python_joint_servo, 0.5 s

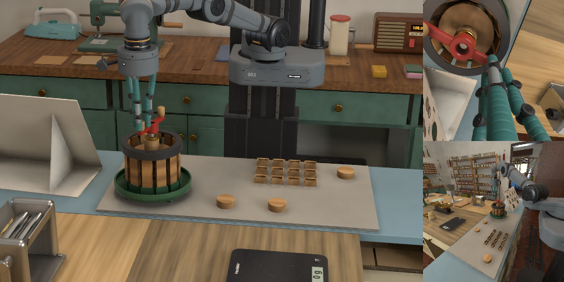R joints -8 46 57 36 -33 106 139, 607 -277 225, 0 1 -100, 51 86 1, 20. Torso joints 849. Camera 2239 96 894, -91 -11 -40, -12 99 1
arm.servo_j([-0.139, 0.797, 0.990, 0.622, -0.584, 1.858, 2.431])
arm.gripper.move(0.020)
torso.move(0.849)

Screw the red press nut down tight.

arm.servo_j([-0.290, 1.121, 0.913, 0.790, -0.534, 1.731, 2.308])
arm.gripper.move(0.014)
